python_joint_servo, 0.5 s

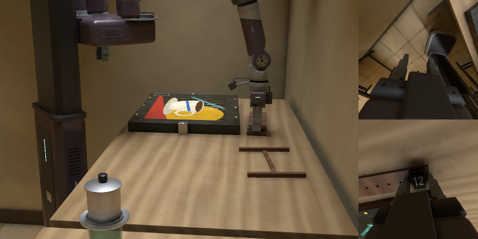R joints 31 60 41 64 -1 15 14, 396 -392 28, 0 0 -100, -70 -71 0, 49. L joints 55 19 44 119 -3 -2 -52, 195 381 187, 0 0 -100, 0 -100 0, 50. Torso joints 886. Base. Camera -650 -1472 456, 54 80 -26, 83 -56 0
right.servo_j([0.543, 1.046, 0.719, 1.109, -0.010, 0.263, 0.246])
right.gripper.move(0.049)
left.servo_j([0.965, 0.329, 0.760, 2.084, -0.054, -0.033, -0.909])
left.gripper.move(0.050)
torso.move(0.886)
base.move(0.000, 0.000, 0.000)

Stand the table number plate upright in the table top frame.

right.servo_j([0.543, 1.047, 0.717, 1.109, -0.014, 0.268, 0.251])
right.gripper.move(0.029)
